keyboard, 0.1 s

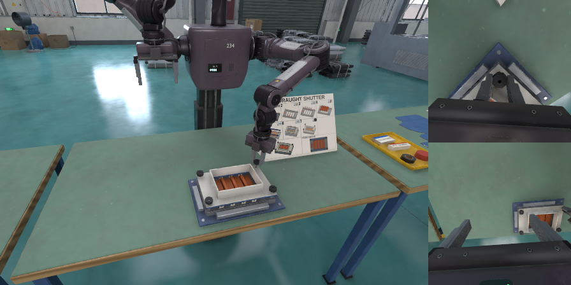R -187 237 762, 0 100 0, 97 0 26, 110. L 196 558 735, 0 100 1, 82 1 -58, 26. Base. Camera 1449, 2 54 84, 100 -3 0

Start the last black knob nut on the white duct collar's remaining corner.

L> f4 x26
